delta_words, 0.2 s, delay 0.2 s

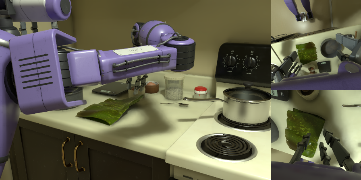R -12 341 1176, -16 98 9, 85 18 -50, 40. L -359 110 1069, 0 100 0, -86 0 52, 128. Camera 452, -1 29 96, 100 2 0

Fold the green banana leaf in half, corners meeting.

R left 5 down 3 away 23 tipnear 5 tipright 9 L right 0 tipaway 0
